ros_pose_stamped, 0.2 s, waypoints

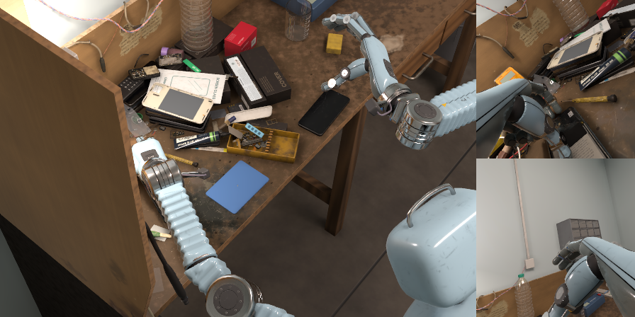R 607 -239 1133, 81 26 -53, 52 -74 43, 108, tips 16 23 126, 25 155 127, 7 155 127, -11 156 122, -28 156 103. L 877 23 783, 0 -1 -100, -88 47 -1, 68, tips 16 -47 128, 26 -131 127, 7 -131 127, -9 -63 72, -21 -61 62. Camera 79 683 2145, 39 -47 -79, -77 -64 0
right_pose: {position: {x: 0.6072, y: -0.2391, z: 1.1326}, orientation: {x: 0.799, y: 0.357, z: 0.481, w: 0.052}}
right_gripper: {position: 0.1080}
right_thumb: {thumb_x: 0.0161, thumb_y: 0.0228, thumb_z: 0.1263}
right_index: {index_x: 0.0249, index_y: 0.1553, index_z: 0.1273}
right_middle: {middle_x: 0.0065, middle_y: 0.1551, middle_z: 0.1273}
right_ring: {ring_x: -0.0114, ring_y: 0.1558, ring_z: 0.1225}
right_little: {little_x: -0.0280, little_y: 0.1559, little_z: 0.1030}
left_pose: {position: {x: 0.8767, y: 0.0228, z: 0.7831}, orientation: {x: 0.516, y: -0.857, z: 0.004, w: 0.001}}
left_gripper: {position: 0.0676}
left_thumb: {thumb_x: 0.0163, thumb_y: -0.0469, thumb_z: 0.1279}
left_index: {index_x: 0.0258, index_y: -0.1309, index_z: 0.1273}
left_middle: {middle_x: 0.0067, middle_y: -0.1311, middle_z: 0.1274}
left_ring: {ring_x: -0.0093, ring_y: -0.0629, ring_z: 0.0716}
left_little: {little_x: -0.0207, little_y: -0.0609, little_z: 0.0623}

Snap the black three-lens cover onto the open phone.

left_pose: {position: {x: 0.8762, y: 0.0229, z: 0.7855}, orientation: {x: 0.516, y: -0.857, z: 0.004, w: 0.001}}
left_gripper: {position: 0.0679}
left_thumb: {thumb_x: 0.0164, thumb_y: -0.0468, thumb_z: 0.1278}
left_index: {index_x: 0.0258, index_y: -0.1311, index_z: 0.1273}
left_middle: {middle_x: 0.0067, middle_y: -0.1313, middle_z: 0.1274}
left_ring: {ring_x: -0.0096, ring_y: -0.0630, ring_z: 0.0712}
left_little: {little_x: -0.0199, little_y: -0.0611, little_z: 0.0623}
